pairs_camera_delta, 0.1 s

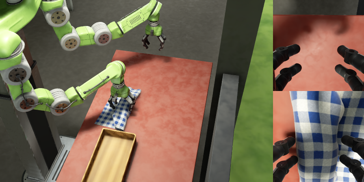R -70 76 1915, 11 70 70, -96 -12 27, 74, tips 18 -45 146, 18 45 146, -18 45 147, -18 -45 147. L 100 -260 2104, 4 70 72, 96 16 -22, 60, tips 18 38 147, 18 -38 147, -18 -37 147, -18 38 147. Base. Camera 2241, -4 -70 -72

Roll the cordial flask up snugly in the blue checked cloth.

R: position x=+2 y=+3 z=+3 rotation rx=+2.5 ry=-6.9 rz=+6.5 grip=-7 thumb thumb_x=+0 thumb_y=+5 thumb_z=+0 index index_x=+0 index_y=-5 index_z=+0 middle middle_x=+0 middle_y=-5 middle_z=+0 ring ring_x=+0 ring_y=+6 ring_z=+0 | L: position x=+0 y=+0 z=+0 grip=+1 thumb thumb_x=+0 thumb_y=+1 thumb_z=+0 index index_x=+0 index_y=-1 index_z=+0 middle middle_x=+0 middle_y=+0 middle_z=+0 | base forward=+0 left=+0 turn_left=+0.0
